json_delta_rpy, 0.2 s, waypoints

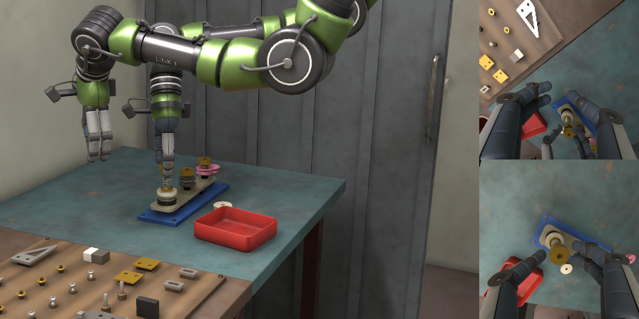R 568 63 116, 10 -15 -98, 54 -82 18, 38, tips 0 -28 145, 12 27 146, -12 27 147. L 640 203 170, 0 0 -100, 74 -67 0, 23, tips 0 20 145, 12 -19 146, -12 -19 146. Base. Camera -99 1277 560, 37 -88 -30, -92 -39 2

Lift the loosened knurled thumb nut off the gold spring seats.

{"right": {"position": {"x": 0.1, "y": 0.2, "z": 0.4}, "rotation": {"roll": 0.4, "pitch": 0.0, "yaw": -36.0}, "grip": 0.27, "thumb": {"thumb_x": 0.0, "thumb_y": 4.0, "thumb_z": 0.0}, "index": {"index_x": 0.0, "index_y": -3.0, "index_z": 0.0}, "middle": {"middle_x": 0.0, "middle_y": -4.0, "middle_z": 0.0}}, "left": {"position": {"x": 0.3, "y": -0.3, "z": -0.2}, "rotation": {"roll": 0.0, "pitch": 0.1, "yaw": 0.0}, "thumb": {"thumb_x": 0.0, "thumb_y": 0.6, "thumb_z": 0.4}, "index": {"index_x": 0.0, "index_y": 0.4, "index_z": 0.2}, "middle": {"middle_x": 0.0, "middle_y": 0.4, "middle_z": 0.2}}, "base": {"forward": -0.6, "left": 0.5, "turn_left": 0.0}}
